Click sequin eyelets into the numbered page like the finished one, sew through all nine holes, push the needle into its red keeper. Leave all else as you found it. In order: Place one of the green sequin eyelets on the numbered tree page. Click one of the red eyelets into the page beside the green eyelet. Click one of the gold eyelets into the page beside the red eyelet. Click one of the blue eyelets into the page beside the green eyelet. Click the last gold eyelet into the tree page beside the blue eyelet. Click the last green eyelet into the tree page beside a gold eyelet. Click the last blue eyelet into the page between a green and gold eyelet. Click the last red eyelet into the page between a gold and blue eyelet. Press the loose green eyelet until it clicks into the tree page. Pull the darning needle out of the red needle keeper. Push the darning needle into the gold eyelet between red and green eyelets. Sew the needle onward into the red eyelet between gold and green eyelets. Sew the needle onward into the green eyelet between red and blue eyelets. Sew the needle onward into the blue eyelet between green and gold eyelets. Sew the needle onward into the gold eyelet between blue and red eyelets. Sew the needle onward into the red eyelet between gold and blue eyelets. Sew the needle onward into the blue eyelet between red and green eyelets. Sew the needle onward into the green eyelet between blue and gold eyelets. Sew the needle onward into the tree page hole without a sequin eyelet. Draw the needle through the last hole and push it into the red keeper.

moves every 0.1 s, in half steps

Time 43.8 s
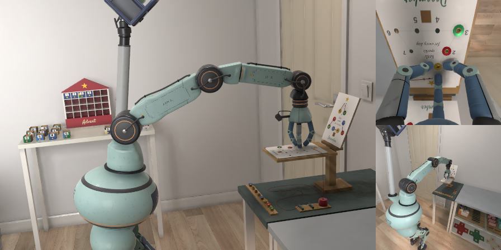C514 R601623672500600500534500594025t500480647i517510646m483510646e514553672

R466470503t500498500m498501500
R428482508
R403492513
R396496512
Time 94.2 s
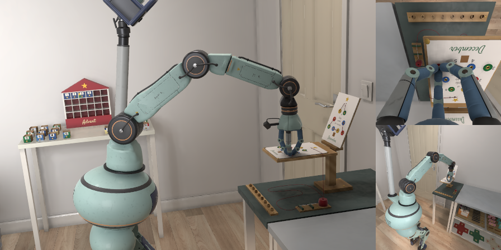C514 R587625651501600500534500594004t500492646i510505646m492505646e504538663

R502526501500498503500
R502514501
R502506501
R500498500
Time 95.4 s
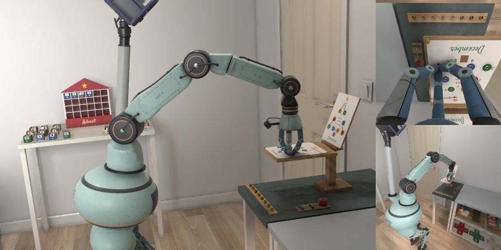C514 R587625651500600500534500594005t500490646i510505646m492505646e504537663

Rt500489501i508505501m491506501
R500502500t500495501i505503501m494504501
hold
hold
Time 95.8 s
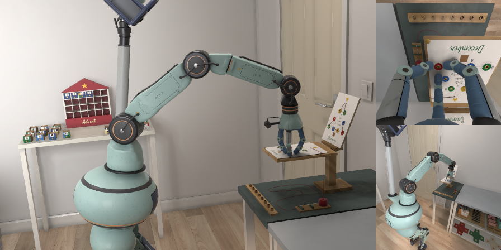C514 R587625651500600500534500594024t500480647i517510647m483510647e504537663

R500492500t500498500i502501500m498501500
R500478503
R495474522
R490484552i501501500
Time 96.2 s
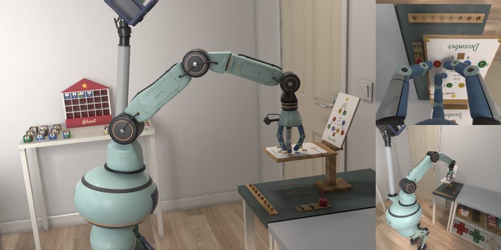C514 R586621653500600500534500594027t500479647i519510647m481511647e503536664

R487496575
R485502584
R486502577
R487502565
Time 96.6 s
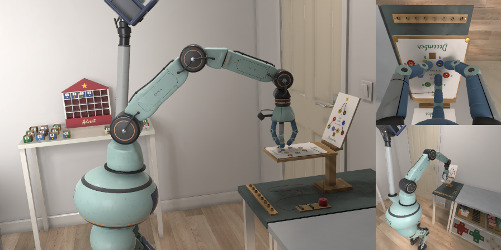C514 R583621669500600500534500594028t500478647i519511647m481511647e500532671

R490502549
R494502532
R497500516
hold
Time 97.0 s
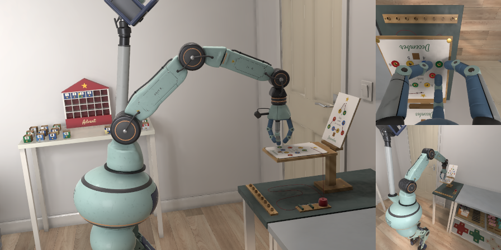C514 R582621677500600500534500594028t500478647i519511647m481511647e499531674

hold
hold
hold
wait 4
R502510501
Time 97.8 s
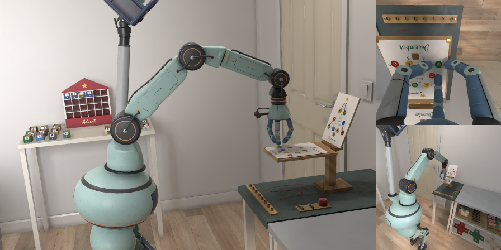C514 R582621677500600500534500594028t500478647i519511647m481511647e499531674

R503520503
R502522504
R500518503
hold
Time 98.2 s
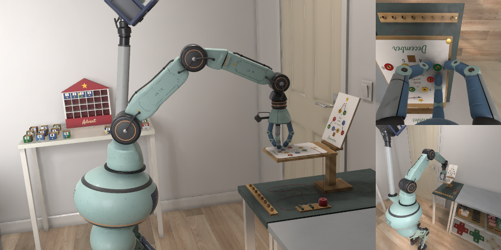C514 R582625678500600500534500594028t500478647i519511647m481511646e500532674

R500502500
hold
hold
hold
Rt500499500
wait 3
R501502498
R501504498t500505500i496498500m504498500
hold
Rt500505500
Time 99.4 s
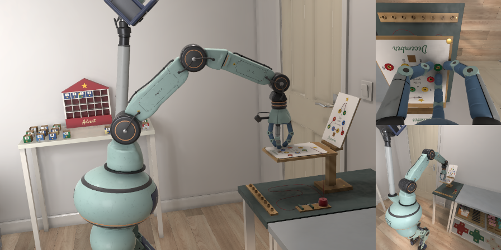C514 R582625678500600500534500594022t500482647i517510647m484510646e500532674

Rt500505500i496497500m504497500
Rt500505500i495497500m504497500
R501504498t500505500m504497500
Rt500505500i495497500m504498500
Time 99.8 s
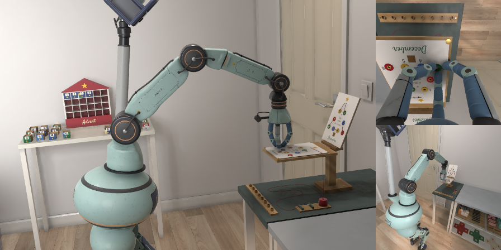C514 R582625678500600500534500594014t500487647i516509647m488507647e500532674

Rt500506500i494497499m504498500
Rt500506500i494496499m504498500
Rt500506499i493496499m505497500
Rt500506499i494497499
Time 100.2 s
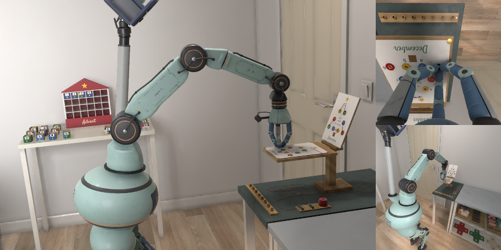C514 R582625677500600500534500594005t500492647i511506647m491506648e500532674

Ri494497499m505496499
Rt500502499i494497499
Rt500504498i496498498m504496497
Rt500508496i492496495m508494495
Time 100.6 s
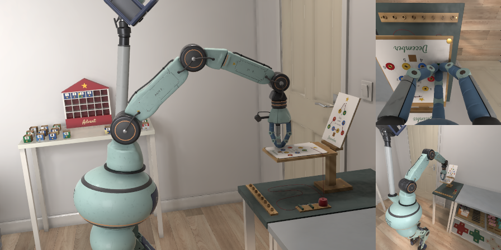C514 R582625678500600500534500594003t500491648i509505648m492505648e500532674

Rt500511494i488494492m512492492
Rt500512494i487493492m513492492
hold
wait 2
R500500500
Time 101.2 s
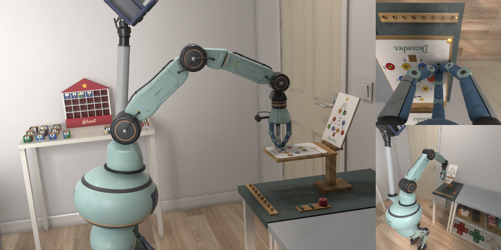C514 R582625678500600500534500594003t500492648i509505647m492505648e500532674

R500494500
R500490500
R498488499
hold
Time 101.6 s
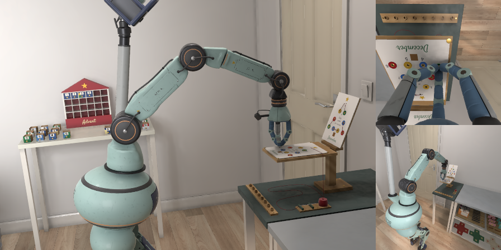C514 R582623677500600500534500594003t500492648i509506647m492506648e499532674

hold
R500500500
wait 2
R500506500
R500512500
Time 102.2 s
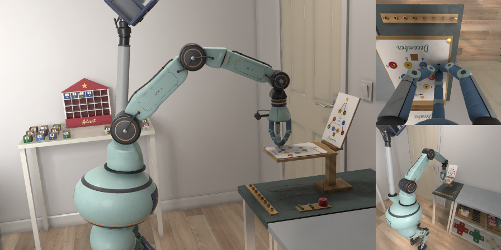C514 R582623677500600500534500594003t500492648i509506647m492506648e499532674

R500514500
R500512500
R500514500
R500520500
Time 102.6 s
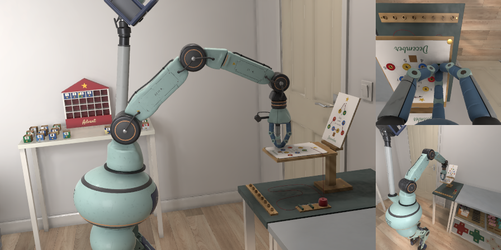C514 R582625677500600500534500594003t500492648i509506647m492506648e500532674

R500528500
R498534499
R500540500
R500544500
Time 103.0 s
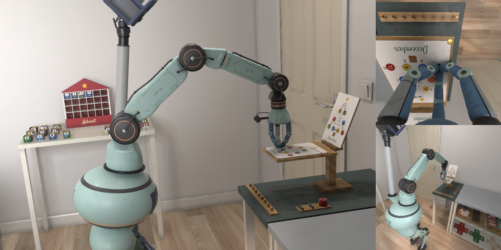C514 R582625677502600500534499594004t500492647i509506647m492506647e500532674

hold
R500542500
R500530500
R500516500
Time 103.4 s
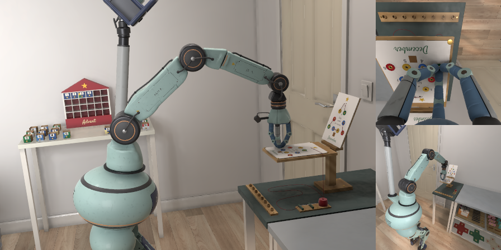C514 R582625677501600500534500594004t500493647i509506647m492506647e500532674

R500506500
R500500500
R500498500
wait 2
Rt500509495i489493493m512492493
Rt500501497i496497496m504497496
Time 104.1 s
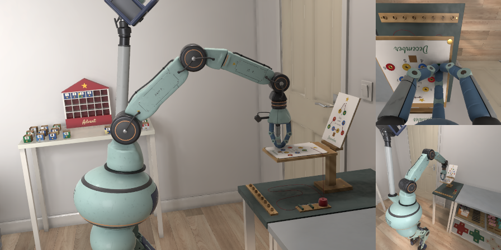C514 R582625677500600500534500594003t500492647i509506647m492506648e500532674

Rt500492499i505502499m495502499
Rt500488499i508504499m491504499
Ri508505500m490505500
Ri505503500m494503500
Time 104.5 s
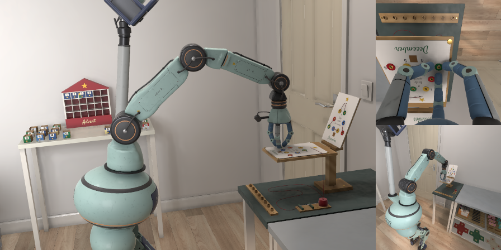C514 R582625677500600500534500594021t500481646i516509646m484509646e500532674

hold
hold
R500492500t500498500i502501500m498501500
R500478500
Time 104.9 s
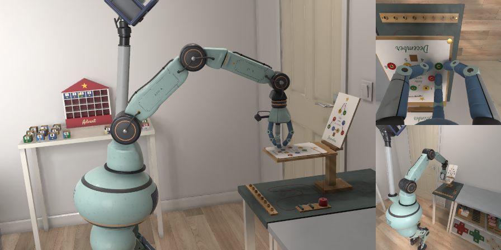C514 R582623677500600500534500594025t500479646i517510646m482510646e500532674

R500470500
R500474500
R500484500
R500494500
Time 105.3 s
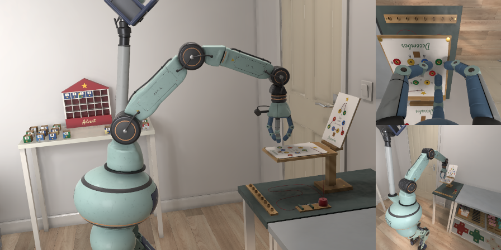C514 R582619677500600500534500594027t500478646i519511646m481511646e498531674

R500498500
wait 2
Rt500497501i503502501m497502501
Rt500482505i515509505m485509505
Rt500463505i534519505m466519505
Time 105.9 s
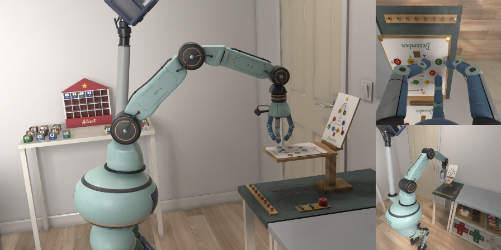C514 R582618677500600500534500594046t500468650i526515649m473516649e498530674

Rt500452501i545526500m455526500
Rt500458496i539522495m461522495
Ri524514494
Rt500488497
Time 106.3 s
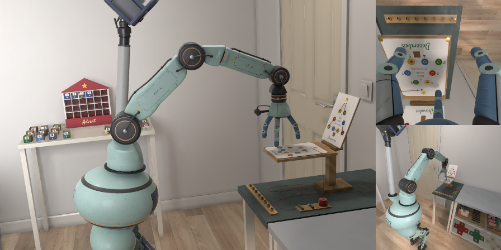C514 R582619677500600500534500594142t500421648i569540647m431540647e498530674

Ri504502499
Rt500498499m499501500
hold
R501500496500506500500t500512499i489494500m511494500
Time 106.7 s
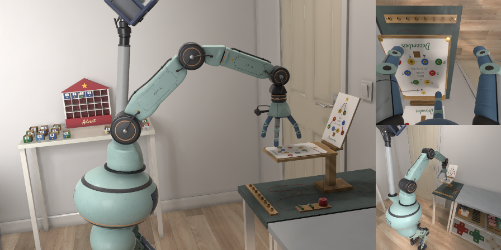C514 R582619677500600500534500594142t500419647i571541647m429541647e498530674

R502500486500514500500t500513500m511494500
R502500478500522500500t500512500i490495500m509494500
R503500474500528500500t500507500i491495500m509495500
R504500470500530500500t500505500i490494500m510494500
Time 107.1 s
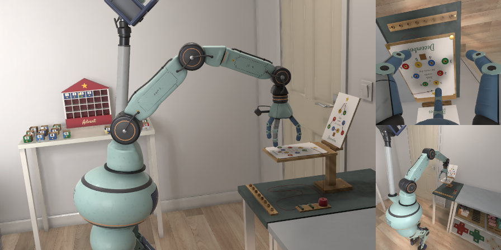C514 R583618672500600500550500586117t500434647i557533647m443533647e499531672

R504500470500530500500t500504500i491494500m510495500
R505498473500530500500t500505500i491494500m509495500
R505498473500530500500t500507500i490494500m510494500
R505500473499530502500t500508500i490495500m510494500
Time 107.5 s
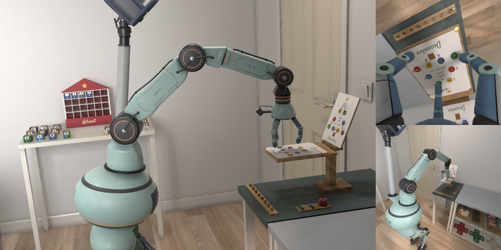C514 R584618667500600500567500574097t500439647i547527647m453527647e500532669

R503500471499530502500t500509500i490495499m510494499
R504500470498532499500t500509500i490494494m510494494
R505500473498530499500t500508500i490494490m510494490
R505498473500530500500t500508500i489493487m511494487
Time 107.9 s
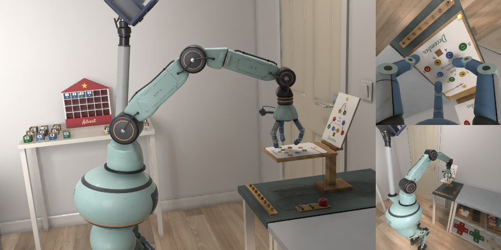C514 R585618660500600500584500554067t500451647i532519640m468519640e501533667

R503498471500530500500t500511494i490494491m510494491
R503500471500530500500t500512491i490494495m509495495
R505500473500530500500t500512488i491495498m509495498
R505500473500530500500t500512490i489494499m511494499
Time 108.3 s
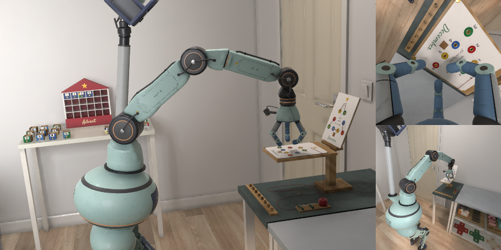C514 R586618653500600500594500533039t500466637i521512633m479512633e501534664

R505500473500530500500t500509494i489494500m511494500
R504498470498530499500t500507498i496498500m504497500
R503500471498530499500t500505500i496497500m504497500
R505500473500530500500t500505500i497498500m503498500
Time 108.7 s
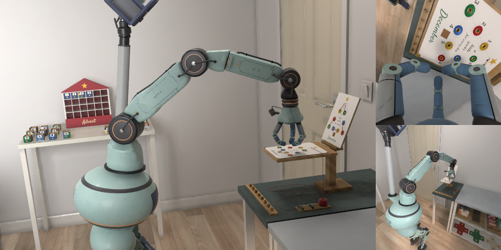C514 R586618647500600500599500510022t500475633i514508633m486508633e502536662

R505500473500530500500t500505500
R504500470500530500500t500507500
R505498473500530500500t500506500
R505498473500530500500t500506500
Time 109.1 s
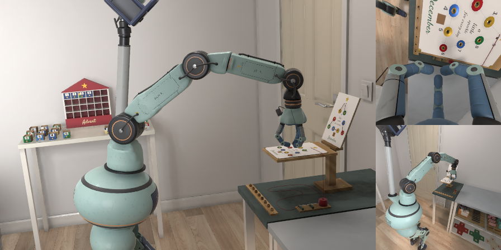C514 R588618641500600500599500487013t500482633i511506633m489506633e504538659

R503500471500530500500t500505500
R503500471500530500500t500501499i498499498m502499498
R505500473500530500500t500502500i500501500m500501500
R505498473498530499500m500501500
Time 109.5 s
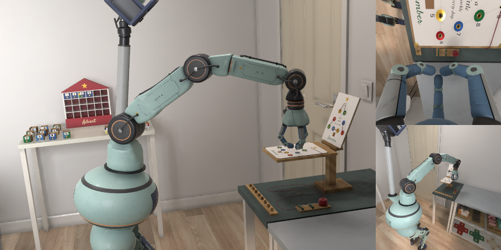C514 R589617634500600500593500464010t500486632i510506632m490506632e505540655

R505500473498530499500i501501501m499501501
R503500471500530500500t500501500
R503500471500530500500
R506498471500530500500
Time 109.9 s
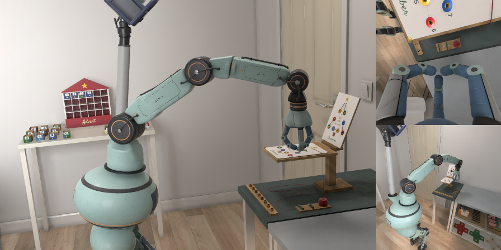C514 R589617628500600500582500443010t500487633i511507633m489507633e506543652

R505500473500530500500
R503502474500530500500
R503506474500530500500
R504514480499530502500
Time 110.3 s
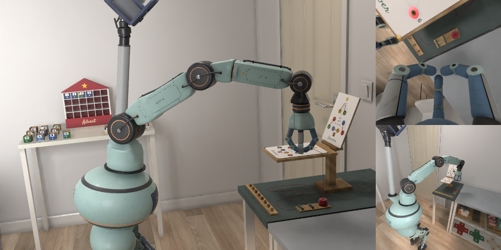C514 R590618622500600500567500426010t500487633i511507633m489507633e508547649

R505522488499530502500
R504532495498530499500
R501540498498530499500
R502542501500528500500
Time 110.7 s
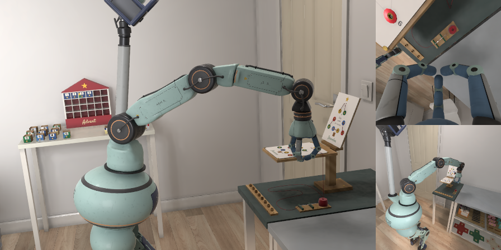C514 R591626621500600500548500412010t500487633i511507633m489507633e509549648

R503544503500530500500
R503548503500530500500
R502550504500528500500
R502558507500526500500
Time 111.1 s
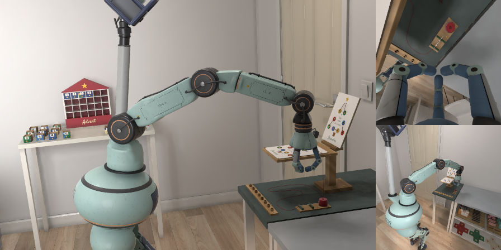C514 R591637622499600500527500404010t500487633i511507633m489507633e511553648

R504568508498522499500
R504578508498516499500
R504580508
R504562508
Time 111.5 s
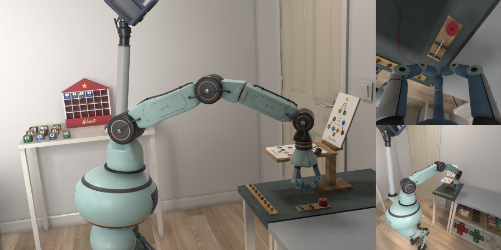C514 R592653624499600500518500402010t500487633i511507633m489507633e514559648

R502530504
hold
hold
R499510502
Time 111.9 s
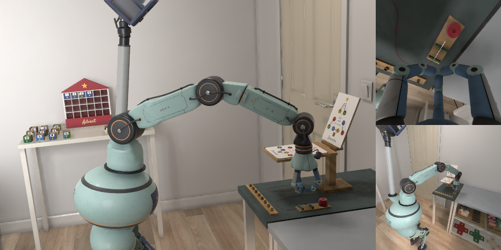C514 R592655624500600499518499402010t500487633i511507633m489507633e515561648

R500522503
hold
R502504501
hold
hold
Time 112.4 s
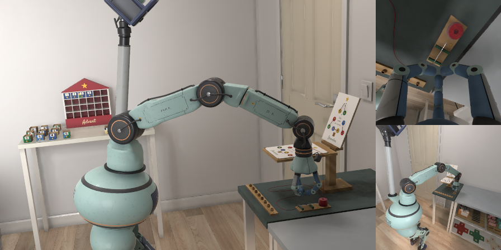C514 R592658625500600499518500402010t500487633i511507633m489507633e515563648

hold
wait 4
R510512503
R523526506501502498500
R531536510
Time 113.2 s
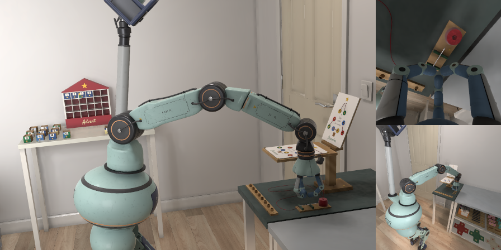C514 R596662626500600500517500401010t500487633i511507633m489507633e517567648

R532536509
R523532506
R513524503
R507518501
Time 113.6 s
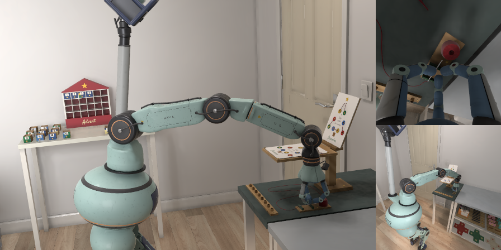C514 R600668627500600500517500401010t500487633i511507633m489507633e520578649

R503516500
R502514501
R500510500
hold
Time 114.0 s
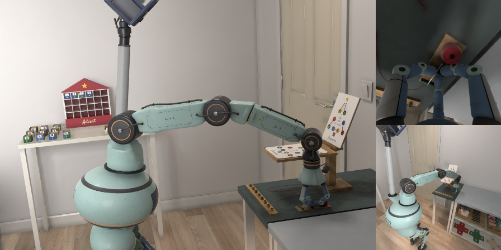C514 R600671627500600500517500401010t500487632i511507633m489507633e520580649

hold
R500502500t500505500i496497500m504497500
hold
Ri495497500m504497500
Rt500504500i495497499m504497500
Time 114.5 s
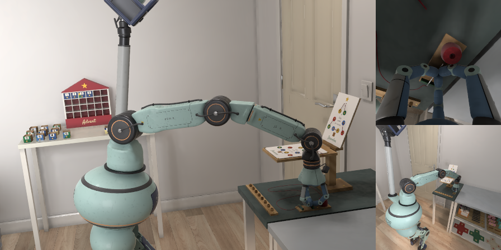C514 R600671627500600500517500401002t500492632i508504633m492504632e520580649

Rt500504500m504498500
Rt500501499i497498497m502499498
Rt500503496i494496494m505497495
Rt500504495i492495492m507496493
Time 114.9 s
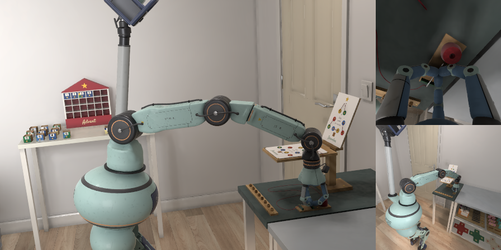C514 R600671627501600500517500401000t500492632i507504633m493504632e520580649

Ri492495494m506496495
Rt500505497
hold
hold
R497492500
